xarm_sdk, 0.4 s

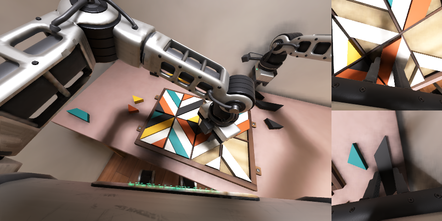R 534 -368 31, 0 0 -100, 95 -32 0, 30. L 280 -132 41, 2 -4 -100, -88 -48 0, 30. Base. Head 4 55. Camera 112 5 414, 57 4 -82, 7 -100 0
right.set_servo_cartesian([534.4, -368.3, 30.5, -179.9, -0.1, 71.4])
right.set_gripper_position(229)
left.set_servo_cartesian([280.2, -132.4, 41.1, 179.9, -2.4, -61.0])
left.set_gripper_position(228)
base.move(0.0, 0.0, 0.0)
head.move(4.0, 54.9)

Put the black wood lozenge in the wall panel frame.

right.set_servo_cartesian([534.4, -368.5, 30.8, -179.9, -0.1, 71.4])
right.set_gripper_position(0)
left.set_servo_cartesian([281.8, -134.5, 37.0, 180.1, 0.2, -61.1])
left.set_gripper_position(344)
base.move(0.0, -0.1, 0.0)
